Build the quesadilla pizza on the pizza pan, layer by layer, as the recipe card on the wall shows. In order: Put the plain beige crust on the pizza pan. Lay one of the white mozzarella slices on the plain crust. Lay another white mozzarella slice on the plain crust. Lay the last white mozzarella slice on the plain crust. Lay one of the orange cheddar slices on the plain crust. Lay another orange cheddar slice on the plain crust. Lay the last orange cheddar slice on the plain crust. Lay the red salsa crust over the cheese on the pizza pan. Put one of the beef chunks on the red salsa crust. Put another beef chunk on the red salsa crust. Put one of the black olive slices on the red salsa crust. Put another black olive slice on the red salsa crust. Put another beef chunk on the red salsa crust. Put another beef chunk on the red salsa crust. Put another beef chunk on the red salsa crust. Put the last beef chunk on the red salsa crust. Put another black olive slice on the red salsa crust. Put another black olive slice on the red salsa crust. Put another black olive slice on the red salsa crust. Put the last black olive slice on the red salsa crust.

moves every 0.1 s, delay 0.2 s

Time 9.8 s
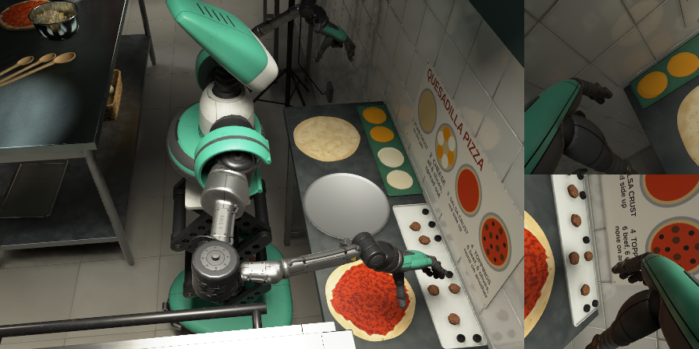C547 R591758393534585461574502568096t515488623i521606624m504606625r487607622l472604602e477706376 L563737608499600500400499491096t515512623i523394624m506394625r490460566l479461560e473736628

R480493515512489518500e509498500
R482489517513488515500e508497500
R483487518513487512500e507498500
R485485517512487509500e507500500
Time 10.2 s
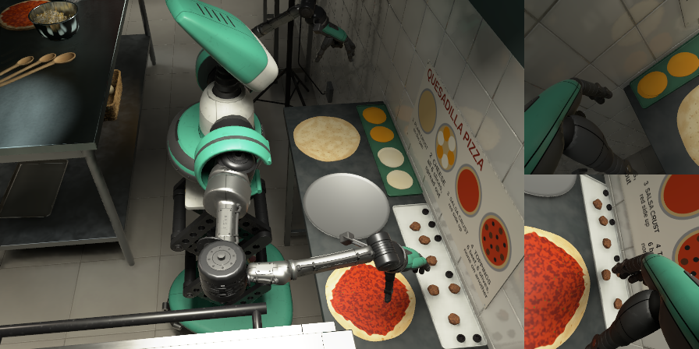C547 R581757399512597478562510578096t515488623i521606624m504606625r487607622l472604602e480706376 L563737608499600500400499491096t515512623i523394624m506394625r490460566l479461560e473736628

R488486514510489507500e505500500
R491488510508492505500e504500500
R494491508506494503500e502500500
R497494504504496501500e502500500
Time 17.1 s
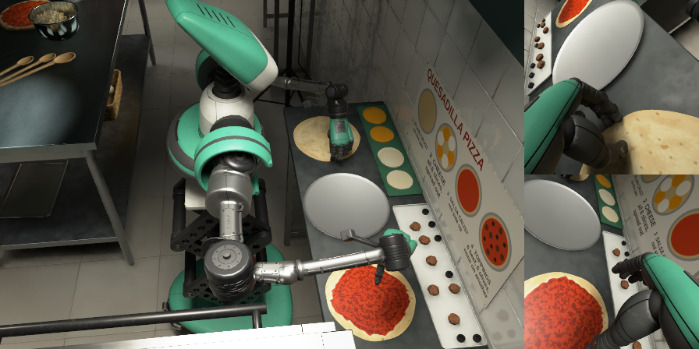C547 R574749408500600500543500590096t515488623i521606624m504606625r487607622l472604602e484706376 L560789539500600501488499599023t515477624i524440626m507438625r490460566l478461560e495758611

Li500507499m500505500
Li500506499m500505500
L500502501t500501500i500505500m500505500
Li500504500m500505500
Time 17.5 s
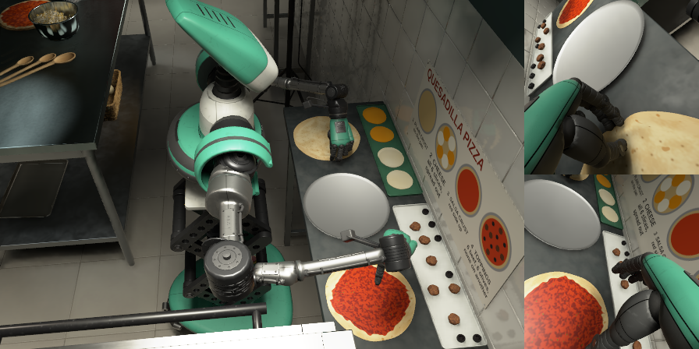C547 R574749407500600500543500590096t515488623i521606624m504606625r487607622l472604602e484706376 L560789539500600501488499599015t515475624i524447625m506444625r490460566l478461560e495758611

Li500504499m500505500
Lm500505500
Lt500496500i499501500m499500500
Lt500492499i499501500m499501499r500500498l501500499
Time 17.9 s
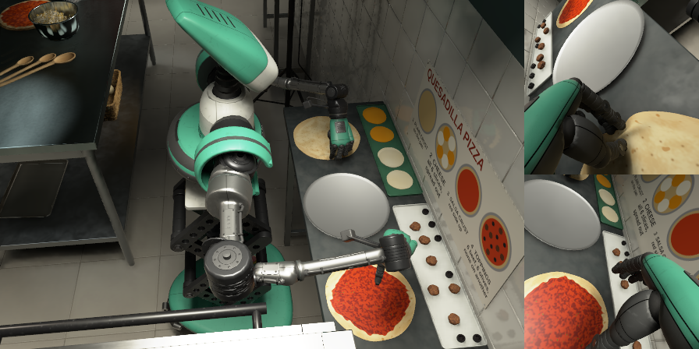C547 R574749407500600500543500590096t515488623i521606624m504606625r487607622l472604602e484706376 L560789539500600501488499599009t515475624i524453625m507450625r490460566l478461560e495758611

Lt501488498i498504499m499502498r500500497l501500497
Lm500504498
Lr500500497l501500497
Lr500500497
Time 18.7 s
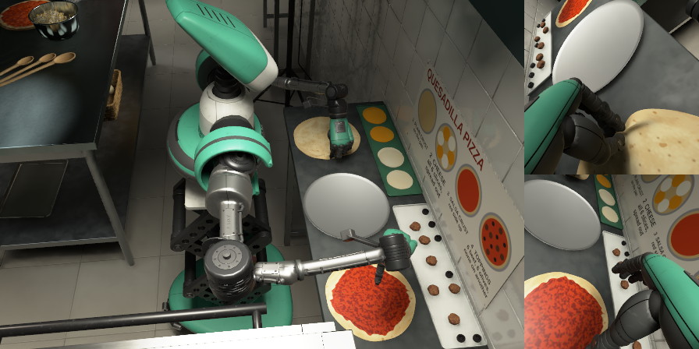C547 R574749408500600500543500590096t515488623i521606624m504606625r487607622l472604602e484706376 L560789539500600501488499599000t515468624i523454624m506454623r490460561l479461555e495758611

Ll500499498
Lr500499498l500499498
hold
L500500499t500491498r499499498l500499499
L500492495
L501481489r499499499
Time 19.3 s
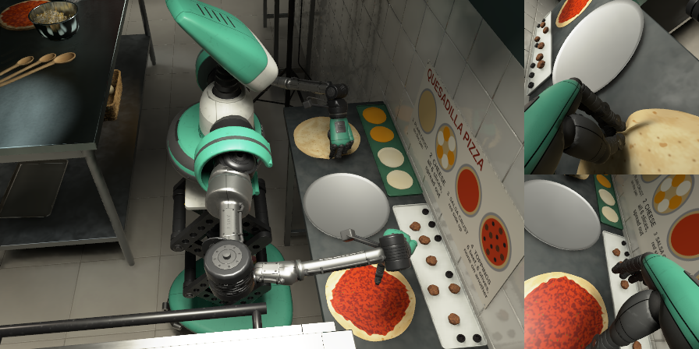C547 R574749408500600500543500590096t515488623i521606624m504606625r487607622l472604602e484706376 L560789539500600501488499599000t515468624i524455624m506455624r490459557l479459552e495758611

L502473482m499503499r500499499
L502471476
L502472472
L503474469r500499500
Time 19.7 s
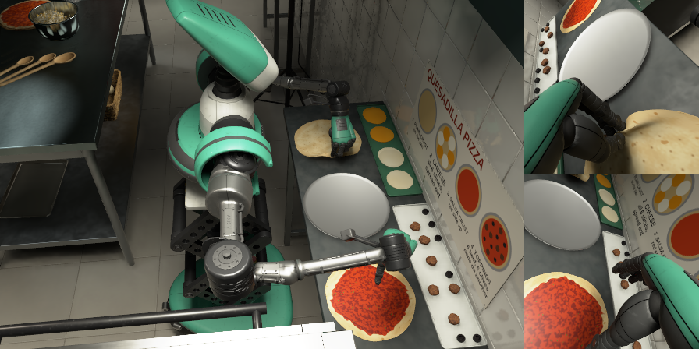C547 R574749408500600500543500590096t515488623i521606624m504606625r487607622l472604602e484706376 L561783535500600501488499599000t515468624i524454624m506454625r490458556l478459551e499758609

L503478467
L503481465
L503485463
L504490462
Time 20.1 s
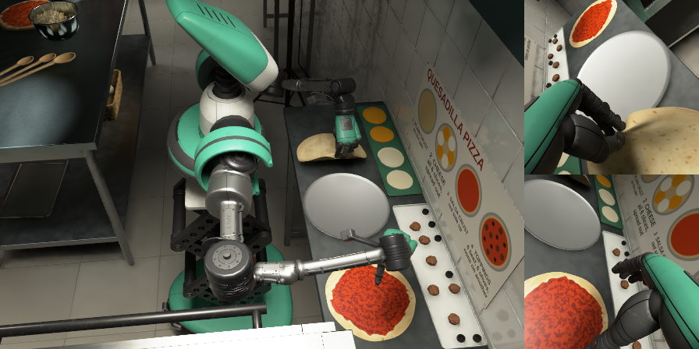C547 R574749408500600500543500590096t515488623i521606624m504606625r487607622l472604602e484706376 L562772522500600501488499599000t515468624i524454624m505455625r490457556l478459551e510758601

L503495461
L503499461
L503500460
L503500460
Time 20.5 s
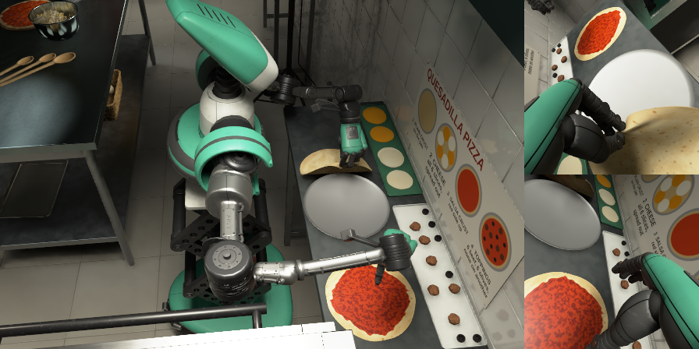C547 R574749408500600500543500590096t515488623i521606624m504606625r487607622l472604602e484706376 L563767506500600501488499599000t515468624i524454624m505455625r490457556l478459551e520757589

L503500460
L503502461
L503507462
L503513464
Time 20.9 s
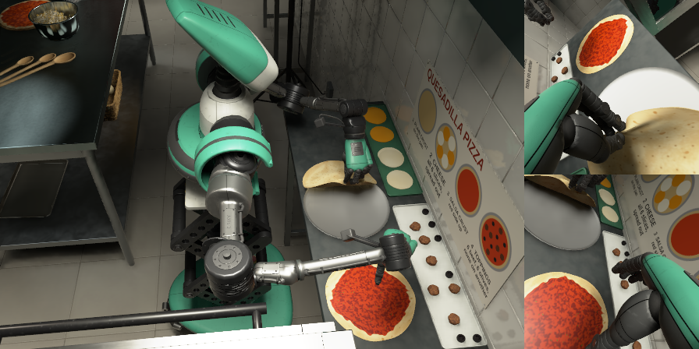C547 R574749408500600500543500590096t515488623i521606624m504606625r487607622l472604602e484706376 L565768489500600501488499599000t515468624i524454624m505455625r490457556l478459551e527757577

L503520468
L503525471
L502528474
L502528477
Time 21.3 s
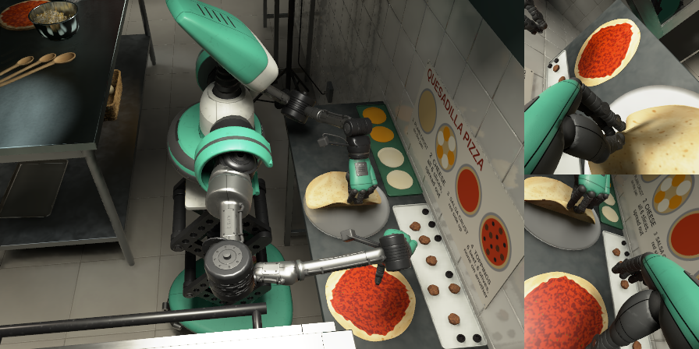C547 R574749408500600500543500590096t515488623i521606624m504606625r487607622l472604602e484706376 L566773474500600502488498599000t515468624i524454624m505455625r490457556l478459551e530756565

L502524482
L501517487
L501509494
hold
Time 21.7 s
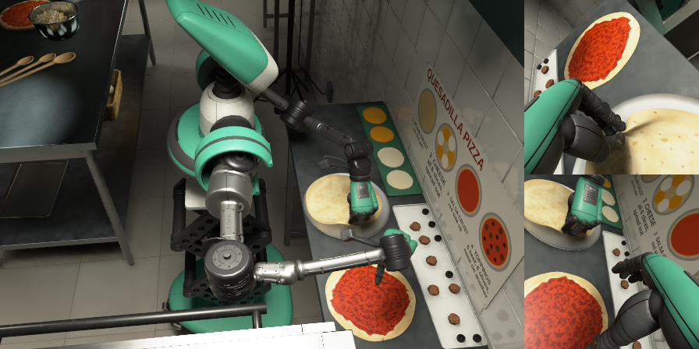C547 R574749408500600500543500590096t515488623i521606624m504606625r487607622l472604602e484706376 L567784464500600501488499599000t515468624i524454624m505455625r490457556l478459551e528758558

hold
hold
hold
L500498500
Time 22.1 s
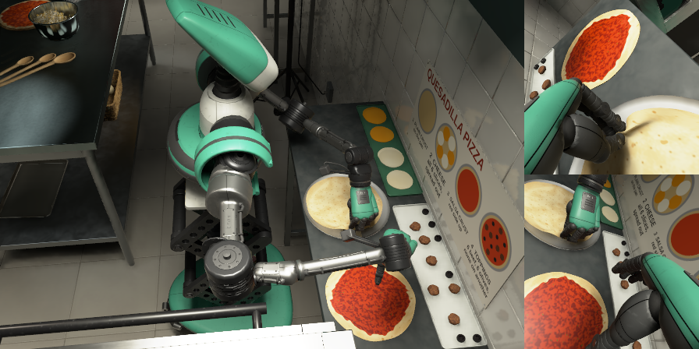C547 R574749408500600500543500590096t515488623i521606624m504606625r487607622l472604602e484706376 L567787462500600501488499599000t515468624i524454624m505455625r490457556l478459551e528759557

L500496500t500496499i500496501m501495500r500501502l500500501
L499493502t500505500i501484502m501484501r500501504l500501503
L499491505t500511500i501477502m501472502r500503507l501502507
L499490509i501478500m500479500r500502507
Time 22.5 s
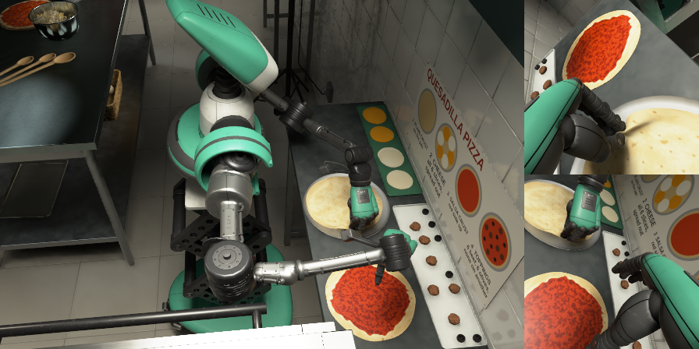C547 R574749408500600500543500590096t515488623i521606624m504606625r487607622l472604602e484706376 L567786462500600501488499599000t515467624i524453625m506452624r490457557l478459552e528758557

L498492513i499486499m500488499r500501505
L498497514500500501500t500503500m500497499r500500502l500500502
L498503513r500500502
L499509508502500501500
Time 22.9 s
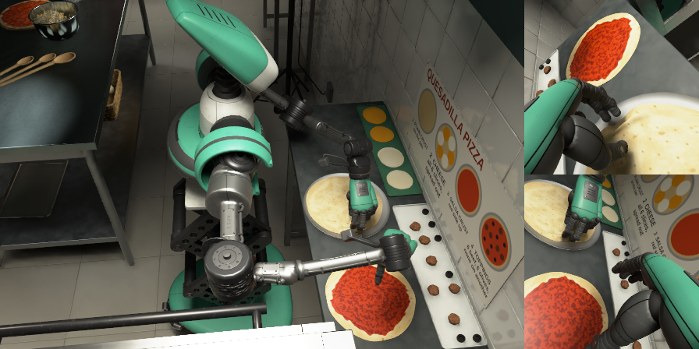C547 R574749408500600500543500590096t515488623i521606624m504606625r487607622l472604602e484706376 L566782466501600501488499599034t515478624i524429625m506428625r490460565l479461558e528758560

L500513503
L500512500502500500500
L500509500
L500505500
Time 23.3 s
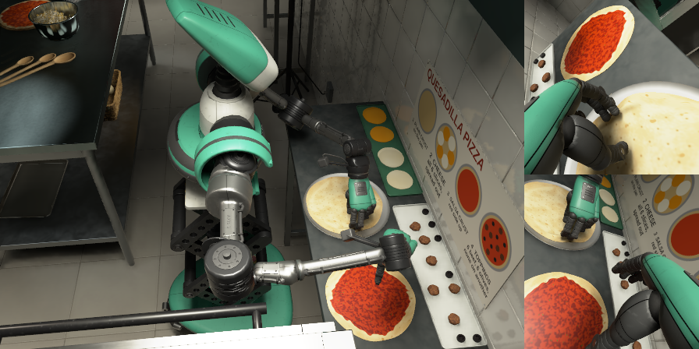C547 R574749408500600500543500590096t515488623i521606624m504606625r487607622l472604602e484706376 L566786469499600503488497599036t515479624i524428625m506428625r490460566l478461559e527759562

hold
hold
L500498500t500506500i500493500m500494500
L500494501t500511500i500486500m500488500
L504485504t500516500i500480499m500484500
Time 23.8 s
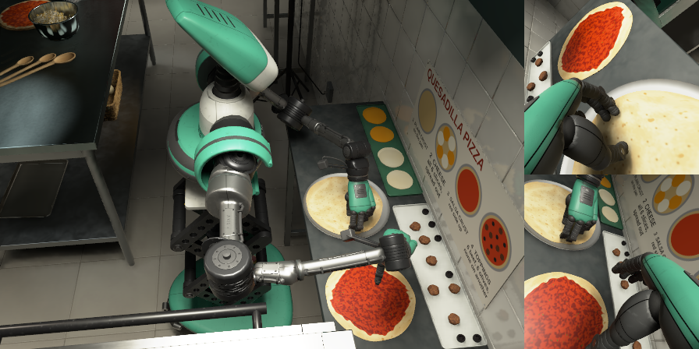C547 R574749408500600500543500590096t515488623i521606624m504606625r487607622l472604602e484706376 L566788469500600503488497599036t515479624i523428625m506428625r490460566l478461559e527760562

L509478509500498500500t500517500i500483500m500483500
L513481514500489500500t500515500i500488500m500485500
L516488517500478500500t500510500
L517495518500472499500
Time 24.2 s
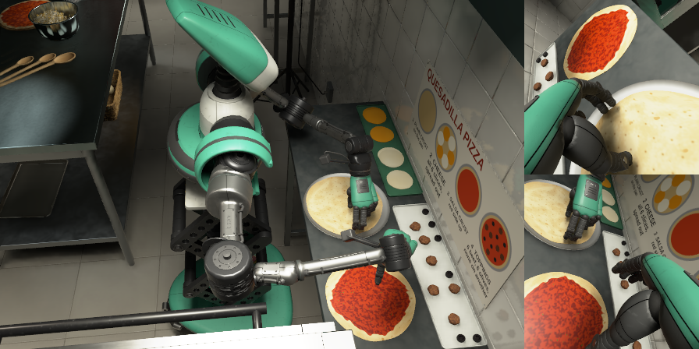C547 R574749407500600500543500590096t515488623i521606624m504606625r487607622l472604602e484706376 L568782471500600503487497599070t515495624i524408625m506411625r490460566l478461559e528758563

L517498517500470499500
L517500517500470499500
L517500517500470499500
L517500517500470499500
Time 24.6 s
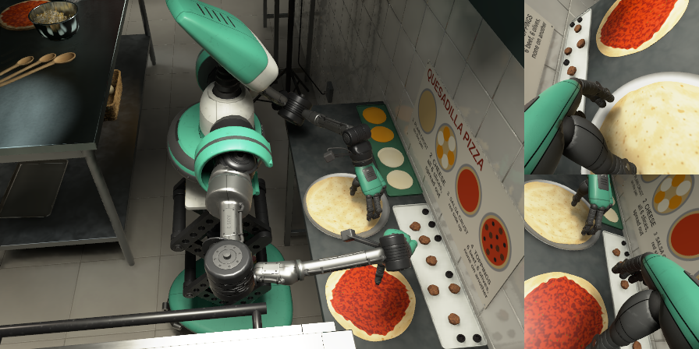C547 R574749408500600500543500590096t515488623i521606624m504606625r487607622l472604602e484706376 L575779478499600503452497588088t515505624i524402625m506402625r490460566l479461559e527759567

L517500517500470499500
L517501517500470498500
L517501517500470498500
L517500517501470499500
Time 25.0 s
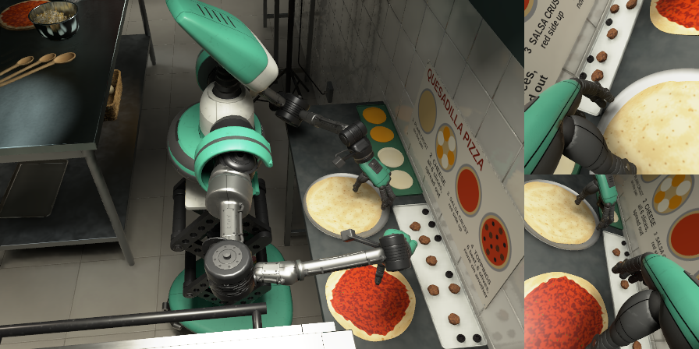C547 R574749408500600500543500590096t515488623i521606624m504606625r487607622l472604602e484706376 L583779485499600502419498558088t515505624i524402625m506402625r490460566l479461559e525761568

L517500517501470499500
L517500517500470499500
L516501517500470499500
L516501517501470499500
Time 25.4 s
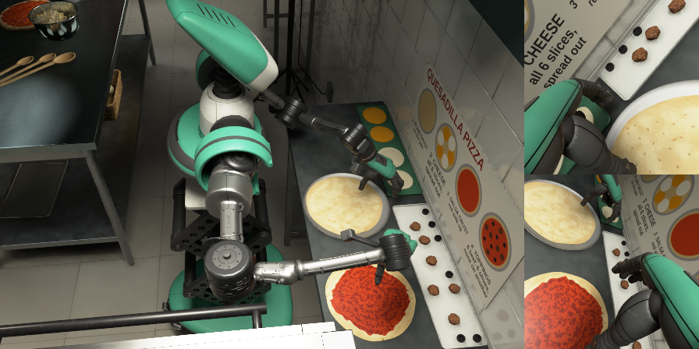C547 R574749408500600500543500590096t515488623i521606624m504606625r487607622l472604602e484706376 L590780493500600502402499518088t515505624i524402625m506402625r490460566l479461559e525762564

L517500517501470499500
L517500517500470499500e510489486
L517500516500470499500e517480493
L517500517500470499500e521474496
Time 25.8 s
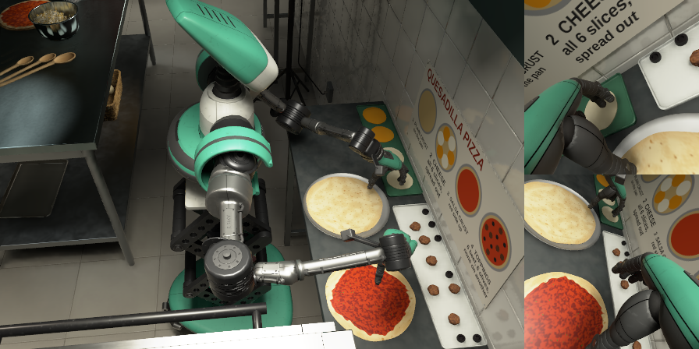C547 R574749408500600500543500590096t515488623i521606624m504606625r487607622l472604602e484706376 L597780500500600501404500474088t515505624i524402625m506402625r490460566l479461559e526761558

L517500517500470499500e520472495
L516501517500471499500e518473492
L517503517500473500500e515475490
L515507515500483500500e510482496
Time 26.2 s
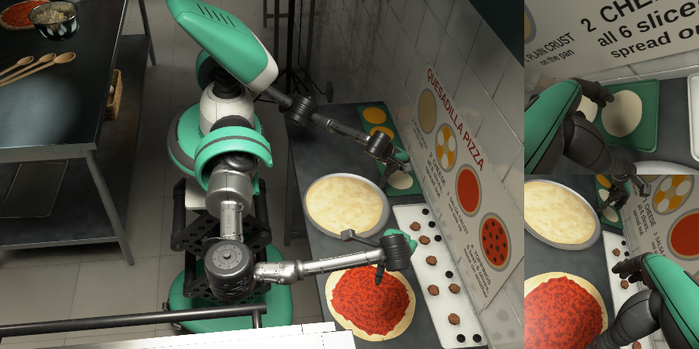C547 R574749408500600500543500590096t515488623i521606624m504606625r487607622l472604602e484705376 L605780507501600501424501435088t515505624i524402625m506402625r490460566l479461559e533751556

L512509512e506489503
L507506508e503495505
hold
hold
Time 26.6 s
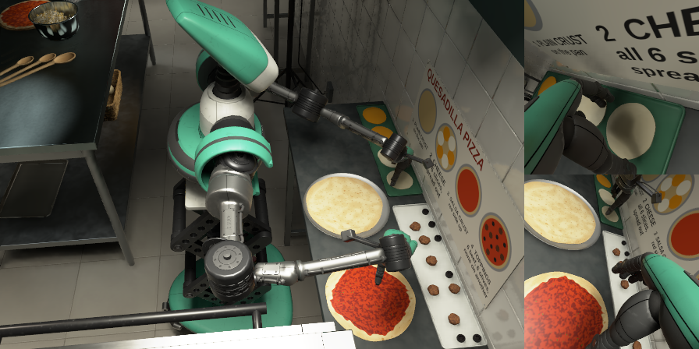C547 R574750407500600500543500590096t515488623i521606624m504606625r487607622l472604602e484706376 L611783513501600502444502417088t515505624i524402625m506402625r490460566l479461559e538743554

hold
hold
hold
L500501500
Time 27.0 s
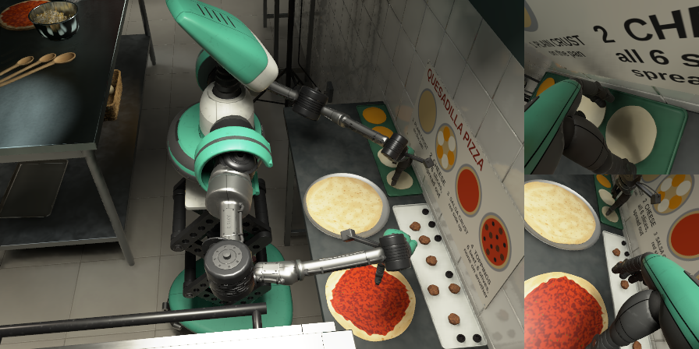C547 R574749408500600500543500590096t515488623i521606624m504606625r487607622l472604602e484706376 L612784514501600502443502418088t515505624i524402625m506402625r490460566l479461559e538743555

L501503499
L501505498e502497500
L501505498e502495501
L501505500e502496501
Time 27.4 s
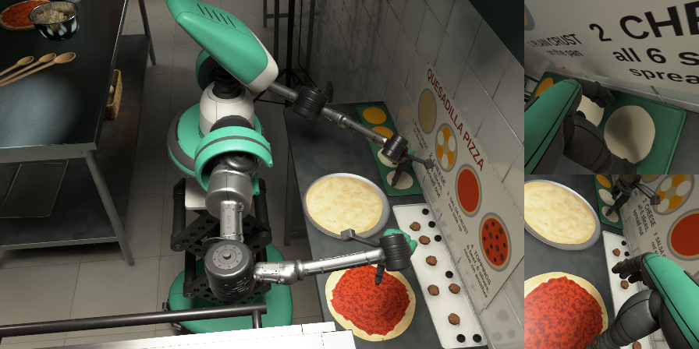C547 R574749408500600500543500590096t515488623i521606624m504606625r487607622l472604602e484706376 L612785514501600502443502418088t515505624i524402625m506402625r490460566l479461559e538743554

L501505500e501497500
L500505500e501498501
L500504500e501497501
L500505500e501497502
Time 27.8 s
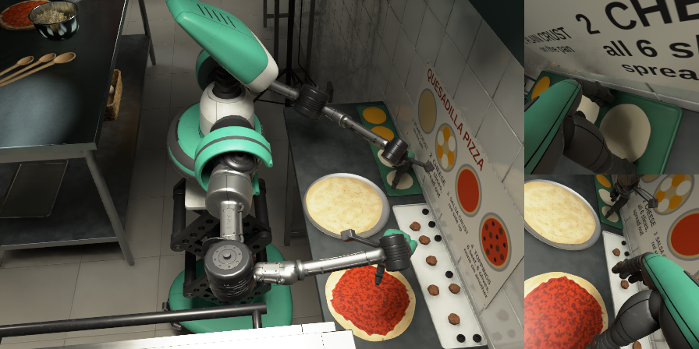C547 R574749408500600500543500590096t515488623i521606624m504606625r487607622l472604602e484706376 L612787513501600502443502418088t515505624i524402625m506402625r490460566l479461559e539741554

L500505500e501498502
L500505501e501498502
L500500500
Lt500499500
